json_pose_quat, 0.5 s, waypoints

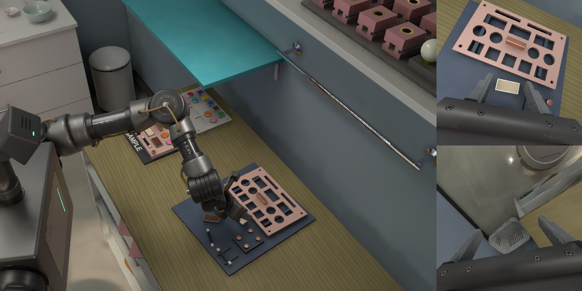R 416 -451 257, 0 0 -100, 0 100 0, 110. L 632 161 54, 48 33 -81, 56 -83 0, 62. Base. Camera 421 -803 1289, 10 71 -69, 99 -14 0
{"right": {"position": [0.416, -0.451, 0.257], "rotation": [0.000, 0.000, -1.000, 0.000], "gripper": 0.110}, "left": {"position": [0.632, 0.161, 0.054], "rotation": [0.090, -0.910, -0.280, -0.292], "gripper": 0.062}, "base": [0.000, 0.000, 0.000]}

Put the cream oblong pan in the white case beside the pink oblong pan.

{"right": {"position": [0.417, -0.451, 0.257]}, "left": {"position": [0.632, 0.160, 0.029], "rotation": [0.089, -0.910, -0.279, -0.292]}}
